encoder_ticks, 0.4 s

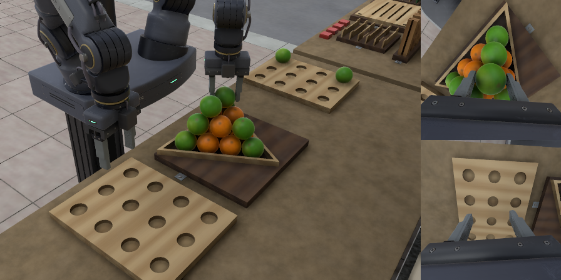R joints 11 17 -10 107 -21 51 -16, 400 -362 168, 0 0 -100, -15 99 0, 70. L joints -23 41 11 105 -32 51 6, 403 10 139, 0 0 -100, 76 65 0, 56. Torso joints 542. Base. Camera 952 -806 701, -48 66 -58, 79 61 3
2169,2244,1934,3266,1812,2626,1865,70,1792,2516,2173,3238,1682,2625,2118,56,542,0,0,2048

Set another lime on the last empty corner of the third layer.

2169,2245,1934,3266,1812,2626,1865,69,1791,2512,2175,3236,1685,2631,2116,70,542,0,0,2048
